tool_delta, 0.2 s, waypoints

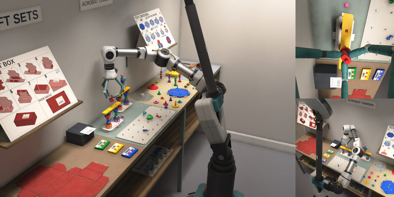R -220 841 1866, 2 100 -7, 64 -7 -76, 16, tips 0 -14 167, 13 7 167, -13 7 167. Camera 1002, 0 40 91, 100 0 0

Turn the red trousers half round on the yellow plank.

R500500502499500527485t500503499i495498498m504498498
